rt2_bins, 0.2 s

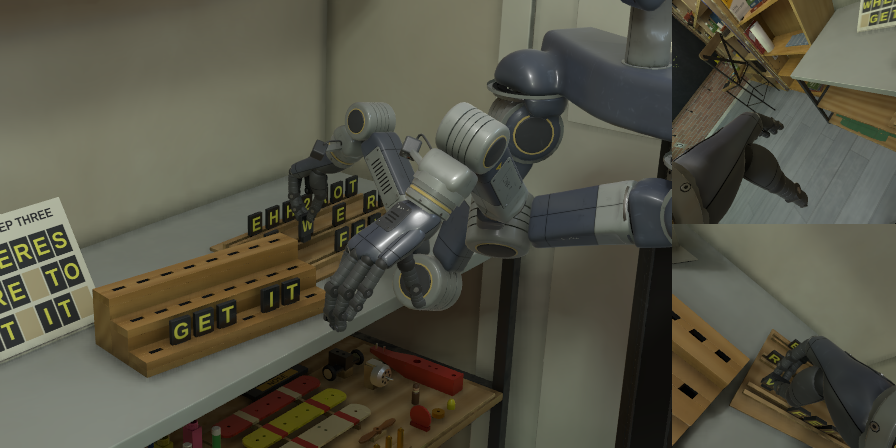R 310 -554 124, 4 -7 -100, 44 -89 8, 3, tips 15 36 124, 24 54 125, 6 55 125, -9 40 59, -21 39 54. L 505 114 260, 0 0 -100, -100 0 0, 96, tips 15 12 123, 21 -106 124, 4 -106 125, -13 -107 122, -28 -104 102. Base. Camera 1078 1219 843, -40 -85 -36, -91 42 2

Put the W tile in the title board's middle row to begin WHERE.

0 147 138 155 128 128 127 255 128 128 128 128 128 128 128 128 128 128 128 127 128 128 128 128 128 128 128 128 128 0 128 128 128 128 128 128 128 128 128 128 128 128 128 128 128 128 128 128
